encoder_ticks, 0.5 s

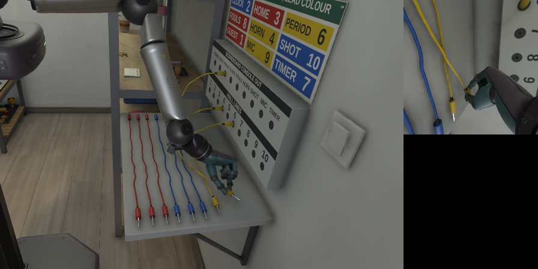R joints -5 92 -34 74 -14 -34 -7, 663 -208 36, 28 -59 -76, 87 48 -6, 1, tips 15 36 123, 18 59 124, 7 45 62, -11 43 56, -22 41 51. Torso joints 940. Base. Camera 350 -807 607, 28 81 -51, 96 -25 13
1989,3097,1656,2891,1886,1657,1966,1,15,36,123,18,59,124,7,45,62,-11,43,56,-22,41,51,940,0,0,2048

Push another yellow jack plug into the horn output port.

1843,2940,1601,3133,1775,1763,1900,0,20,60,113,21,36,113,7,45,63,-11,43,55,-22,43,50,940,0,0,2048
